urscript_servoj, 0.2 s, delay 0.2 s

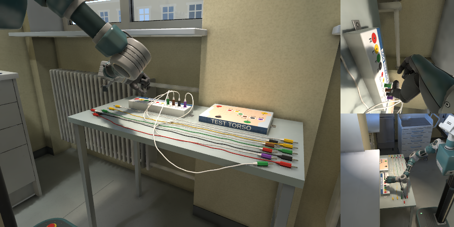R joints 35 35 -74 99 -24 -85 45, 557 -181 98, 32 -71 -63, 95 25 20, 10, tips 17 29 106, 18 65 107, 6 44 74, -10 40 66, -21 39 60. Torso joints 777. Base. Camera -287 -780 338, 82 47 -32, 49 -87 1
servoj([0.6161, 0.6084, -1.2843, 1.7205, -0.4213, -1.4763, 0.7796])
rq_move(229)
set_thumb([0.017, 0.029, 0.106])
set_index([0.018, 0.065, 0.107])
set_middle([0.006, 0.044, 0.074])
set_ring([-0.010, 0.040, 0.066])
set_little([-0.021, 0.039, 0.060])
set_torso([0.777])
set_base([0.000, 0.000, 0.0000])

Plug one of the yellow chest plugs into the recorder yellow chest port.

servoj([0.4969, 0.4627, -1.0605, 1.7469, -0.2584, -1.4755, 1.1484])
rq_move(228)
set_thumb([0.018, 0.029, 0.106])
set_base([0.000, 0.000, 0.0002])
